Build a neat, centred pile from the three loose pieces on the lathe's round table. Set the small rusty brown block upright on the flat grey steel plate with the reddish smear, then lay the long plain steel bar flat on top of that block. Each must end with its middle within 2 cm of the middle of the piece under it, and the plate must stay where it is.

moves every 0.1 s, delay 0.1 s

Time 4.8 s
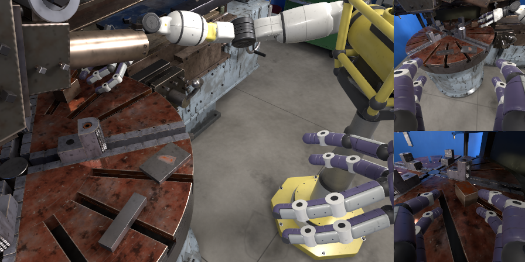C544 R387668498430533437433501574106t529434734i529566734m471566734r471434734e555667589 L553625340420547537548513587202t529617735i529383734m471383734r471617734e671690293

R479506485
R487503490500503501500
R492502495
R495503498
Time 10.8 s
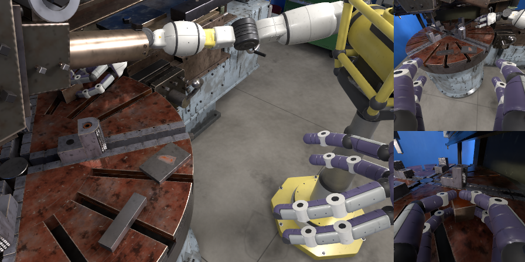C544 R378670493423525441439500579016t529476731i529518730m471554734r471471733e555662576 L553625340420547537548513587202t529617735i529383734m471383734r471617734e671691293

Rt500513495i500484492m500479495r500527489
Rt500523490i500468485m500465491r500538483
Rt500517492i500475488
Rt500507497i500489495m500472494r500533486
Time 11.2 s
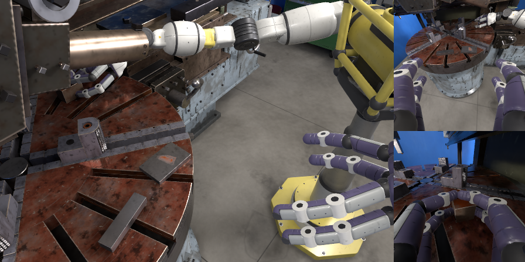C544 R378670492423525441439500579000t529486727i529506724m471551733r471473732e555661576 L553625340420547537548513587202t529617735i529383734m471383734r471617734e671691293

Rt500501499i500497499m500481496r500525490
R499500502t500496502i500505503m500489499r500518494
Rt500490504i500512505m500498500r500510497
Rt500486505i500519507m500507501r500502500
Rt500499500i500502500m500491498r500516494
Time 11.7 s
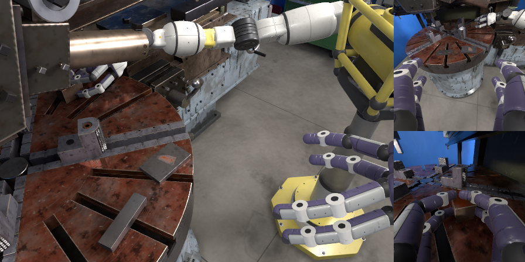C544 R378670492423525441439500579016t529476731i529518730m471554734r471472733e555662576 L553625340420547537548513587202t529617735i529383734m471383734r471617734e671691293

Rt500516493i500480490m500473494r500531487
R498500502t500522491i500471486m500466492r500537484
Rt500514494i500480490m500468492r500536484
Rt500507498i500490496m500472494r500533486
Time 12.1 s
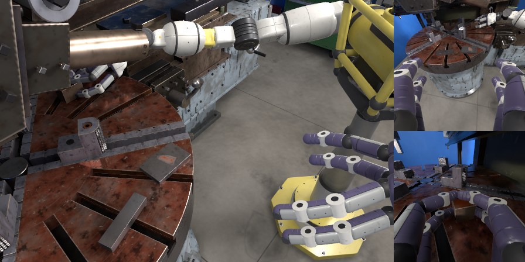C544 R378670492424525441439500579000t529487727i529506724m471551733r471473732e555661576 L553625340420547537548513587202t529617735i529383734m471383734r471617734e671691293

Rt500501499i500497499m500481496r500525490
Rt500495502i500505503m500489499r500518494
Rt500490503i500512505m500498500r500510497
Rt500486505i500519507m500507501r500502500
Rt500499500i500502500m500491498r500516494
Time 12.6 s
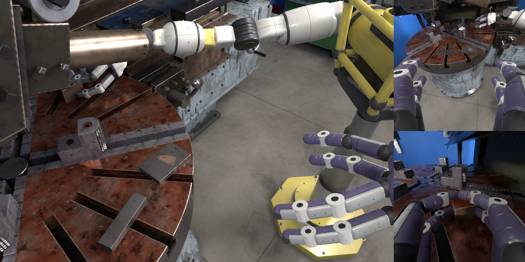C544 R378670492423526441439500579010t529479730i529514728m471553734r471472733e555661576 L553625340420547537548513587202t529617735i529383734m471383734r471617734e671691293

Rt500516494i500480490m500473494r500531487
Rt500522491i500470486m500466492r500537484
Ri500480491m500468492r500536484
Rt500507497i500490496m500472493r500533486
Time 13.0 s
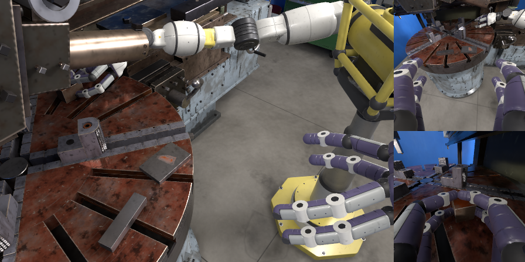C544 R378670492424526441439500579000t529486727i529506724m471551733r471473732e555661576 L553625340420547537548513587202t529617735i529383734m471383734r471617734e671691293

Rt500501499i500498499m500481496r500525490
Rt500495501i500505502m500489498r500517494
Rt500490503i500513505m500498500r500510497
Rt500486505i500520508m500507501r500501500
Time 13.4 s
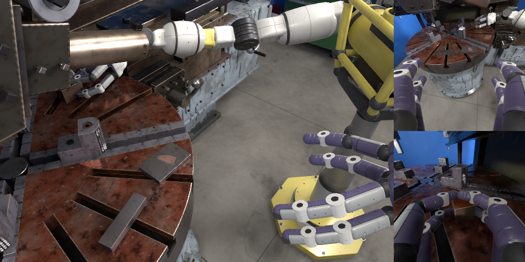C544 R378670492424525441439500579004t529481729i529511727m471553733r471472732e555661576 L553625340420547537548513587202t529617735i529383734m471383734r471617734e671691293

Rt500499501i500502501m500491499r500515495
Rt500516494i500479490m500473494r500531487
Rt500522490i500470485m500466491r500537483
Rt500515494i500480490r500536484
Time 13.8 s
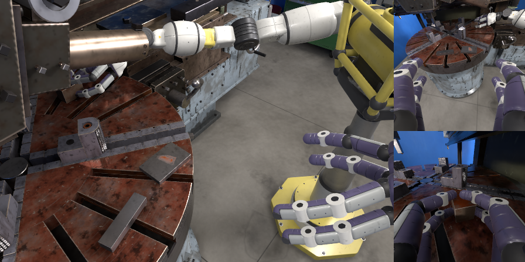C544 R378670492423526441439500579000t529486727i529506724m471552733r471473732e555661576 L553625340420547537548513587202t529617735i529383734m471383734r471617734e671691293

Rt500507497i500490496m500472493r500533486
Rt500501500i500498500m500481496r500525491
Rt500495502i500505503m500489498r500517494
Rt500490503i500513505m500498500r500509497
Rt500486505i500519507m500507501r500501500
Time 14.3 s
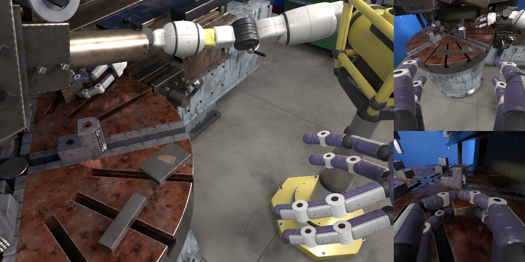C544 R378670492424525441439500579004t529481729i529511727m471553734r471472732e555661576 L553625340420547537548513587202t529617735i529383734m471383734r471617734e671691293

Rt500496501i500506502m500496499r500511497
Rt500513495i500484493m500478495r500527490
Rt500523490i500469485m500465491r500537484
Rt500517493i500476488m500468492
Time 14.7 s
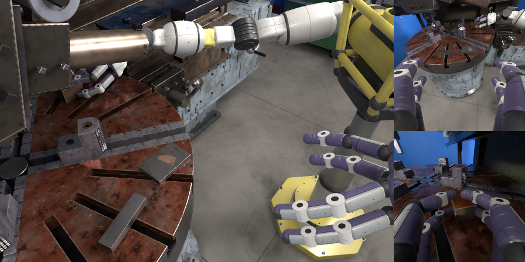C544 R378670492424526441439500579000t529486727i529507725m471552733r471473732e555661576 L553625340420547537548513587202t529617735i529383734m471383734r471617734e671691293

Rt500508497i500488494m500470493r500534485
Rt500502500i500496499m500479496r500527490
Rt500496501i500504502m500487498r500519493
Rt500491503i500511505m500496500r500511497
Rt500487504i500518506m500505500r500503499
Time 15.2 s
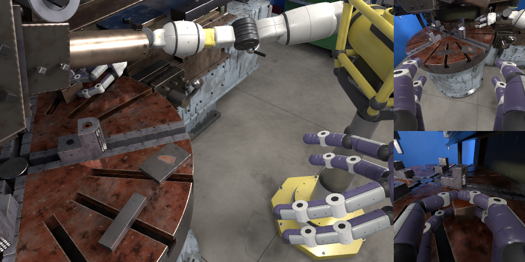C544 R378670492424525441439500579000t529484728i529509726m471552733r471473732e555661576 L553625340420547537548513587202t529617735i529383734m471383734r471617734e671691293

Rt500496502i500506502m500495499r500512496
Rt500512495i500484492m500476495r500528489
Rt500521491i500471486m500466492r500537484
Rt500516493i500477489m500468492r500536484
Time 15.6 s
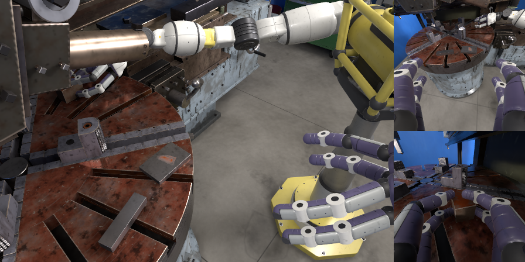C544 R378670492423526441439500579000t529484728i529509725m471552733r471473732e555661576 L553625340420547537548513587202t529617735i529383734m471383734r471617734e671691293

Rt500508497i500489495m500470493r500534485
Rt500502500i500497499m500479496r500527490
Rt500496501i500504502m500487498r500519493
Rt500491503i500511505m500496500r500511497
Rt500487505i500518507m500505501r500503500
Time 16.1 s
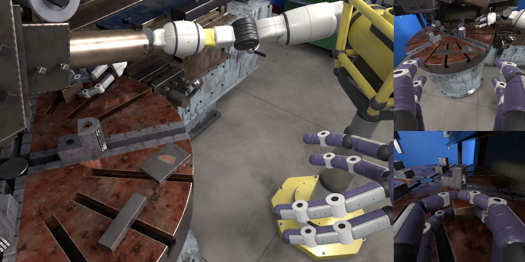C544 R378670492424525441439500579000t529484728i529508725m471552733r471473732e555661576 L553625340420547537548513587202t529617735i529383734m471383734r471617734e671691293

Rt500496501i500506502m500495499r500512496
Rt500513495i500484493m500476495r500528489
Rt500522491i500471486m500466492r500537484
R501500501500501500500t500516493i500477489m500468492r500536484
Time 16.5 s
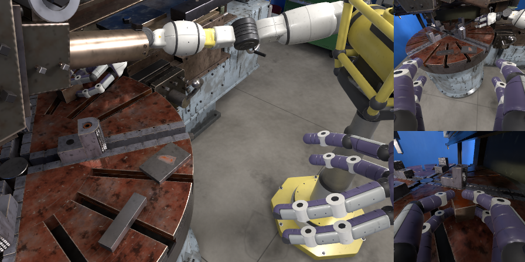C544 R378670492424526441439500579000t529484728i529509726m471552733r471473732e555661576 L553625340420547537548513587202t529617735i529383734m471383734r471617734e671691293

R505500499500502500500t500506497i500490495m500473493r500532486
R511500497500504500500t500500499i500498499m500481496r500524491
R516500496500506500500t500494502i500506502m500489498r500515494
R521500496500507500500t500490504i500513506m500497500r500506498
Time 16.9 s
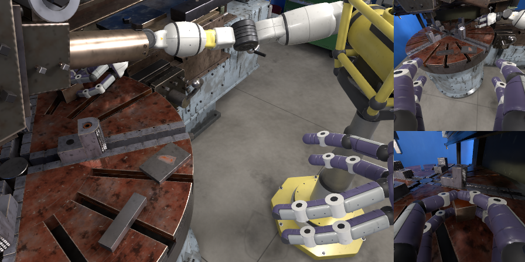C544 R380669492421526444442500582000t529485727i529507725m471555734r471476732e555668583 L553625340420546537548513587202t529617735i529383734m471383734r471617734e671691294

R525500495500508500500t500486505i500520507m500504500r500496501
R529500495499508500500t500501500i500499500m500485497r500511496
R532499494499507500500t500517493i500477489m500465492r500526488
R532499494499505500500t500522491i500470486m500458490r500530486
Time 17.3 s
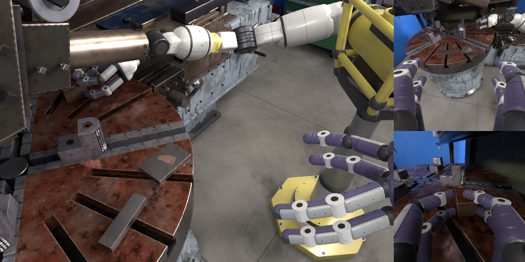C544 R390669492415526455453500588014t529478730i529517729m471557734r471482729e558681592 L553625340420546537548513587202t529617735i529383734m471383734r471617734e671691294

R532499493499503500500t500518494i500477490m500465491r500522491 L500500500
R532500496t500515496i500482494m500485497r500510499
R530500499t500510498i500488497m500501502r500499504
R530501499t500488506i500518509m500504507r500473514 L499500501
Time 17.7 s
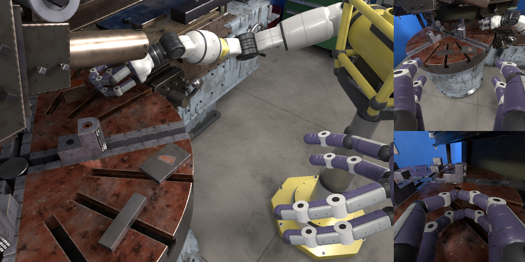C544 R404669490413525459457500590000t529487729i529507727m471525728r471505721e562691597 L553625340420546537548513587202t529617735i529383734m471383734r471617734e671691294

R528501498m500501506
R524501498m500498505
R520501498t500499500i500500499m500499500r500499501e506512506 L500500500
R516501498t500512495i500481492m500485494r500518493
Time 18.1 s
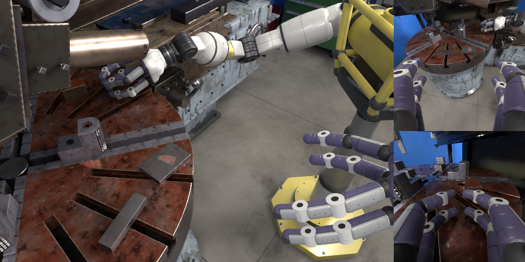C544 R415669490413525458457500590022t529476734i529523735m471527735r471479734e565697601 L553625340420546537548513587202t529617735i529383734m471383734r471617734e671691294

R511501498t500500499i500498499m500496499r500502499
R506500499t500506498i500491497m500487496r500509496
R503501500t500494504i500511505m500504504r500488505
Rt500500501i500500501m500499500r500499500
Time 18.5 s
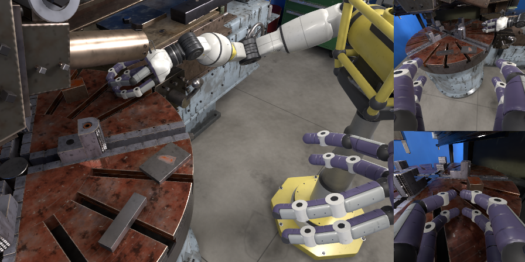C544 R420669489413525458457501590005t529482732i529513731m471516731r471489730e566699602 L553625340420547537548513587202t529617735i529383734m471383734r471617734e671691293

Rt500496502i500509503m500506503r500490503
Rr500494502
R496499501501500499500t500487501i500516501m500515502r500482502
R490498503502500496500t500476501i500525501m500525501r500474501
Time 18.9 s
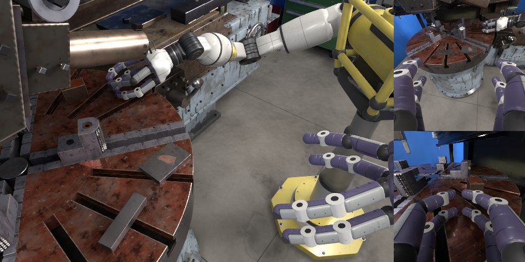C544 R420670489413526458457501590018t529478734i529521734m471522734r471479734e566698602 L553625340420547537548513587202t529617735i529383734m471383734r471617734e671691293

R481497506503500493500t500467500i500533500m500533500r500466500
R473495508505500490500t500472500i500530500m500529500r500471500
R467494510506500488500r500482500
R465493511507500487500
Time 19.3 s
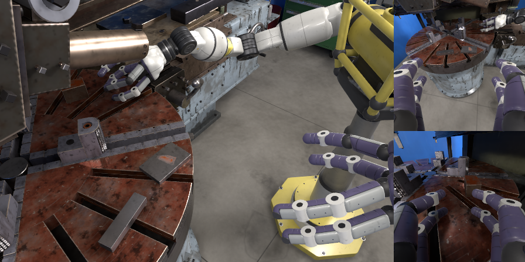C544 R410669492416537460457500590090t529441735i529557734m471557735r471443735e559683598 L553625340420547537548513587202t529617735i529383734m471383734r471617734e671690293

R469494511506500488500
R474494509505500489500
R482496506504501492500
R489496504503501495500
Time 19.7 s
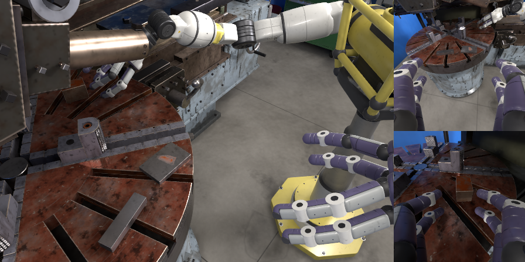C544 R398668496424553462456501590098t529438735i529562734m471561735r471439735e554663587 L553625340420547537548513587202t529617735i529383734m471383734r471617734e671690293

R495498502
hold
hold
hold
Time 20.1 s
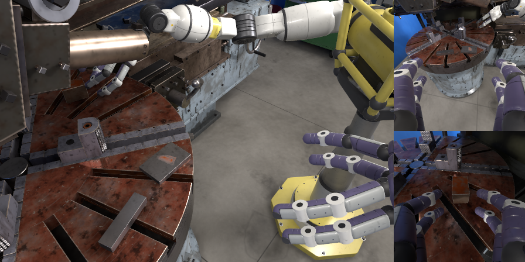C544 R396667497425556464456500590098t529438735i529562734m471561735r471439735e554660585 L553625340420547537548513587202t529617735i529383734m471383734r471617734e671691293

R494502498500501500500
R487505496500502500500
R481508492500503501500
R478509490500503501500
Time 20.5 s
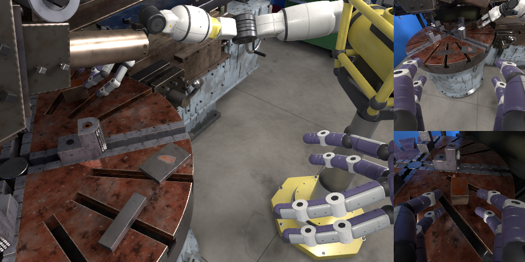C544 R392669496425556465458501591098t529438735i529562734m471561735r471439735e554656578 L553625340420547537548513587202t529617735i529383734m471383734r471617734e671690293

R478507490500503501500
R482504491
R489502494
R493503498
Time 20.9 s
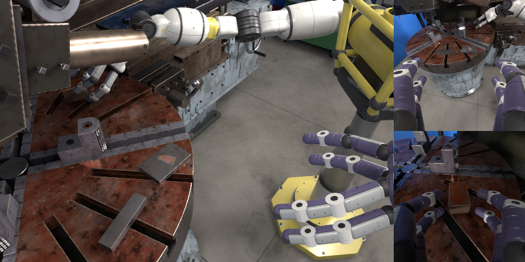C544 R384671492424556466459501591098t529438735i529562734m471562735r471439735e555645564 L553625340420547537548513587202t529617735i529383734m471383734r471617734e671690293

hold
Rm500501500
hold
Rm500502500
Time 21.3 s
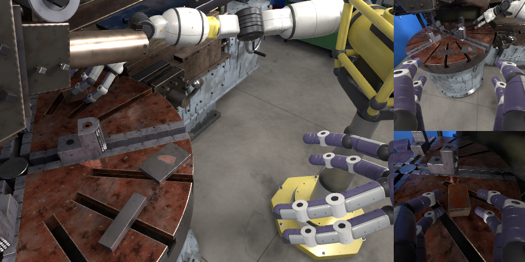C544 R383671492423555467461500592098t529438735i529562734m471561734r471439735e556643562 L553625340420547537548513587202t529617735i529383734m471383734r471617734e671691293

Rt500506500i500494500m500495500r500506500
R499501500t500512500i500488500m500488500r500512500
R499500499t500512500i500488500r500512500
Rt500512500i500488500m500488500r500512500 L500500500
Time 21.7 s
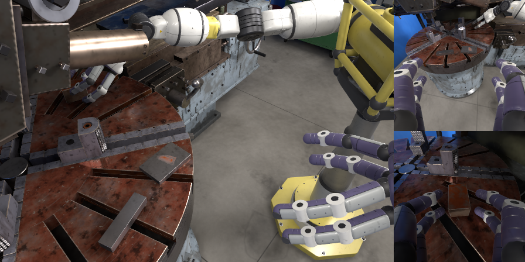C544 R383671492423555467461500592081t529447735i529554734m471555734r471446735e556643561 L553625340420547537548513587202t529617735i529383734m471383734r471617734e671691293

R500500500t500513500i500488500m500488500r500499500
Rt500513499i500488500m500488500
R499500501t500513499i500488500m500488500
Rt500500499i500488500m500501500
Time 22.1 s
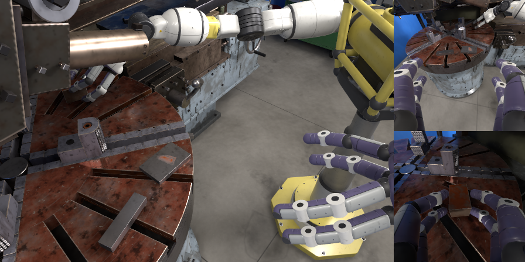C544 R383671492424555467460500592054t529460735i529540734m471542735r471447735e556643561 L553625340420547537548513587202t529617735i529383734m471383734r471617734e671691293

Rt500506498i500494498m500492498r500509498
Rt500519494i500478492m500475492r500527494
Rt500532489i500464485m500461486r500541488
R500500499t500535487i500460483m500458483r500537487
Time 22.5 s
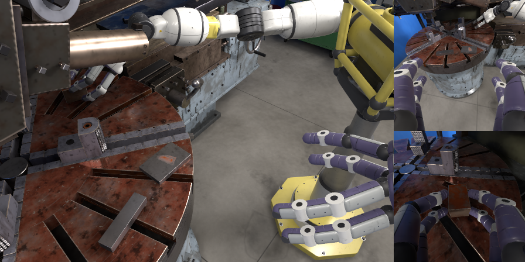C544 R383671492423555467460500592051t530459735i529536734m471538734r471460732e556643561 L553625340420547537548513587202t529617735i529383734m471383734r471617734e671691293

Rr500531490
hold
Rm500459484
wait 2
R502498500
R503496500500500500500
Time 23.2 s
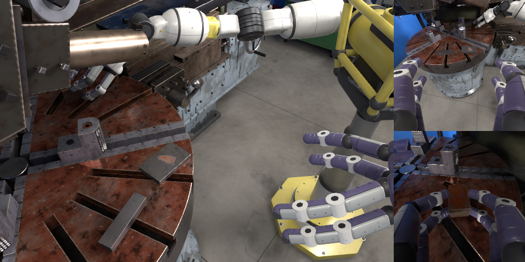C544 R383671492423555467460500592050t530460734i529536734m471538734r471461732e556643562 L553625340420547537548513587202t529617735i529383734m471383734r471617734e671691293

R505493500
R508491500
R511490499
R515490500i500462485m500459484r500532489e497520522
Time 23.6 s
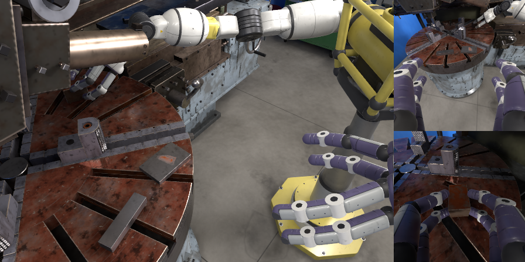C544 R384669492423555468461499592031t530471731i529528731m471537734r471460733e555648567 L553625340420547537548513587202t529617735i529383734m471383734r471617734e671691293

R517494500t499521492r500535487e498523522
R519493500
R519493499
R516492500
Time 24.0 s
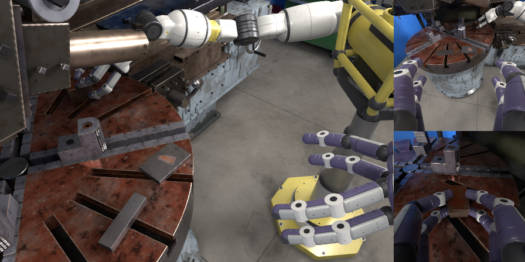C544 R391669492423555468461499592032t530471732i529528732m471536734r471459733e554658577 L553625340420546537548513587202t529617735i529383734m471383734r471617734e671691293

R513492500
R512492500
R512489500
R509489500
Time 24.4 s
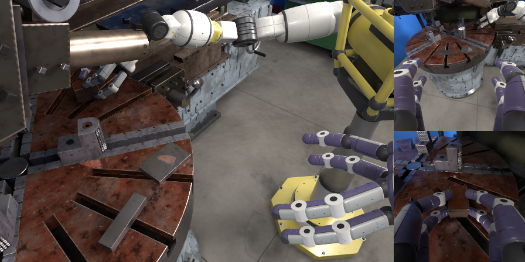C544 R396669492423555468461499592032t530471732i529528732m471536734r471459733e554661581 L552625340420547537548513587202t529617735i529383734m471383734r471617734e671691293

R506490500
R503491500
hold
hold
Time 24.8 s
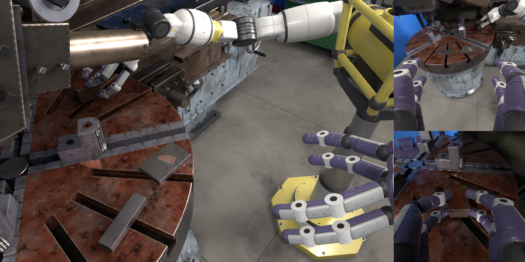C544 R397669492424556467460499592032t529471732i529528732m471536733r471459733e554660581 L552625340420547537548513587202t529617735i529383734m471383734r471617734e671691293

R506492500
R510492500
R514492500
R516493501
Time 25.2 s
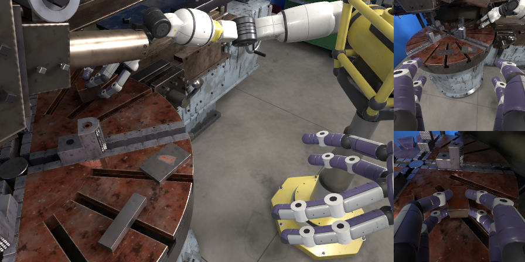C544 R399668492424556468460499592032t529470732i529528732m471536733r471459733e554662583 L552625340420547537548513587202t529617735i529383734m471383734r471617734e671691293

R520494500
R522494499
R522494500499499502500
R520495500498499502500
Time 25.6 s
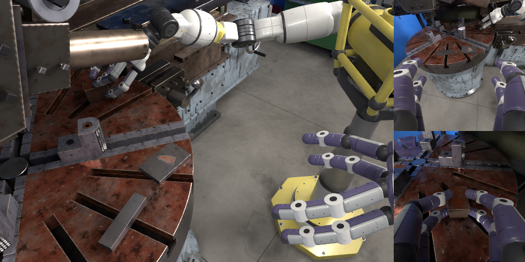C544 R407668492423556468461499592032t529470732i529528732m471536733r471459733e555668590 L552625340420546537548513587202t529617735i529383734m471383734r471617734e671691293

R515498501498499503500e504520511
R510499500498499504500e505520510
R507499500498500503500e504514508
R506498500498500502500e504510509
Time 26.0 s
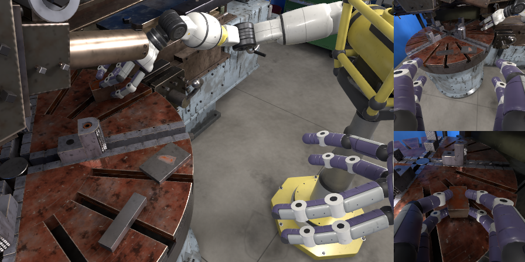C544 R412669492422552466460499592032t529470732i529529732m471536733r471459733e557674593 L552625340420547537548513587202t529617735i529383734m471383734r471617734e671691293

Re502505504
hold
hold
hold
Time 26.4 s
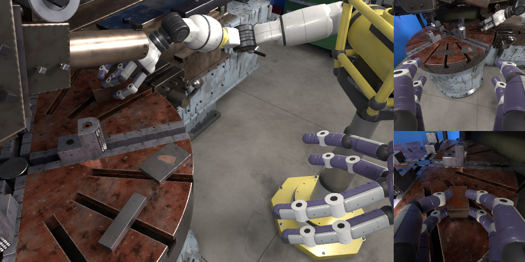C544 R413669492421551466460500592032t529470732i529529732m471536733r471459733e557676594 L553625340420547537548513587202t529617735i529383734m471383734r471617734e671691293

R501501500500500501500t500511496i500483494m500479494r500518495
Rt500499500i500499500m500499500r500501500
Rt500498500i500502500m500502500r500498500
Rt500495500i500505500m500504500r500496500
